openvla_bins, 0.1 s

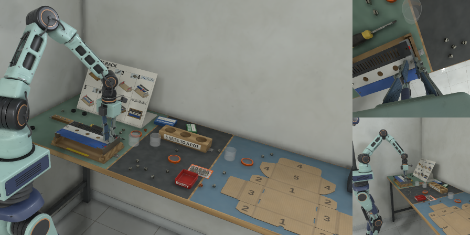R -307 89 1698, -9 89 45, 85 30 -43, 20. Base. Camera 962, 9 -89 -45

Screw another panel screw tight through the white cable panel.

128 125 127 128 128 128 37 128 128 128
